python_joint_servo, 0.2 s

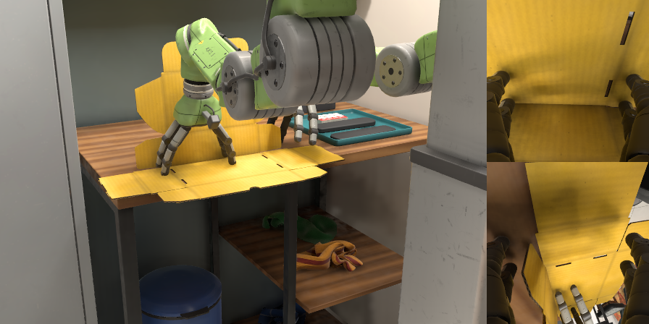R joints -5 17 36 54 91 -158 -94, 533 -74 839, -22 32 -92, -97 3 24, 126, tips 18 -74 147, 18 74 147, -18 74 147, -18 -74 147. L joints -7 -19 79 43 35 -111 -49, 540 148 819, 19 -1 -98, 3 100 0, 126, tips 18 74 147, 18 -74 146, -18 -75 147, -18 73 147. Torso joints 667. Base. Camera -495 560 1183, 85 -43 -32, -45 -89 -1
right.servo_j([-0.086, 0.291, 0.629, 0.944, 1.581, -2.755, -1.644])
right.gripper.move(0.126)
right.move_thumb(0.018, -0.074, 0.147)
right.move_index(0.018, 0.074, 0.147)
right.move_middle(-0.018, 0.074, 0.147)
right.move_ring(-0.018, -0.074, 0.147)
left.servo_j([-0.116, -0.337, 1.371, 0.743, 0.614, -1.936, -0.861])
left.gripper.move(0.126)
left.move_thumb(0.018, 0.074, 0.147)
left.move_index(0.018, -0.074, 0.146)
left.move_middle(-0.018, -0.075, 0.147)
left.move_ring(-0.018, 0.073, 0.147)
torso.move(0.667)
base.move(0.000, 0.000, 0.000)

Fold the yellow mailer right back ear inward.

right.servo_j([-0.084, 0.263, 0.656, 0.946, 1.577, -2.750, -1.650])
right.move_thumb(0.019, -0.075, 0.147)
left.servo_j([-0.118, -0.341, 1.352, 0.752, 0.597, -1.908, -0.881])
left.move_thumb(0.018, 0.073, 0.147)
left.move_index(0.018, -0.074, 0.147)
left.move_middle(-0.018, -0.074, 0.147)
